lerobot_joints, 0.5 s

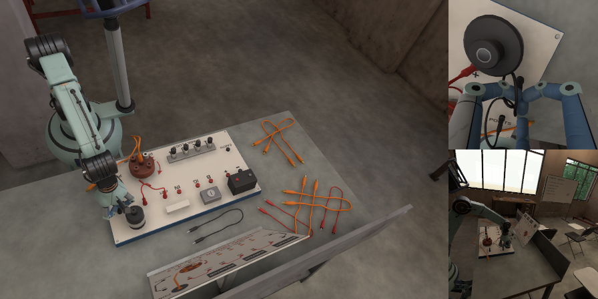R joints -7 9 104 -2 55 108, 439 51 77, 1 0 -100, -18 -98 0, 1, tips 0 -11 125, 8 3 123, -6 2 122. Torso joints 128. Base. Camera 979 92 1047, -52 33 -79, 43 90 10
{"j1.pos": -6.9, "j2.pos": 8.8, "j3.pos": 103.6, "j4.pos": -2.0, "j5.pos": 55.3, "j6.pos": 108.3, "grip.pos": 1, "thumb_x.pos": 0.0, "thumb_y.pos": -10.6, "thumb_z.pos": 124.8, "index_x.pos": 7.9, "index_y.pos": 3.2, "index_z.pos": 123.1, "middle_x.pos": -6.3, "middle_y.pos": 2.2, "middle_z.pos": 122.4, "t1.pos": 128.2, "forward.pos": 0.0, "left.pos": 0.0, "turn_left.pos": 0.0}

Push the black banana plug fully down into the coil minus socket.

{"j1.pos": -7.7, "j2.pos": 8.1, "j3.pos": 104.9, "j4.pos": -2.2, "j5.pos": 54.7, "j6.pos": 109.2, "grip.pos": 2, "thumb_x.pos": 0.0, "thumb_y.pos": -10.9, "thumb_z.pos": 129.8, "index_x.pos": 8.0, "index_y.pos": 4.4, "index_z.pos": 128.2, "middle_x.pos": -6.7, "middle_y.pos": 3.7, "middle_z.pos": 128.9, "t1.pos": 128.2, "forward.pos": -0.1, "left.pos": -0.1, "turn_left.pos": 0.0}
